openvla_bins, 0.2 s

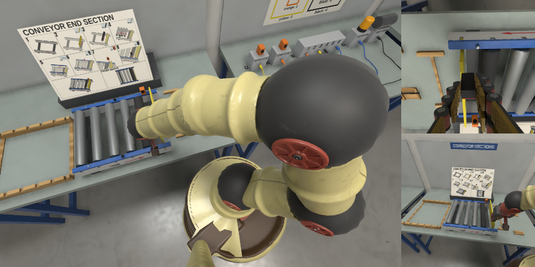R -190 -11 782, -13 5 99, -95 29 -14, 23. Base. Camera 905, 0 -44 -90

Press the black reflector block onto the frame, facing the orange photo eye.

121 150 132 128 130 130 25 128 128 128
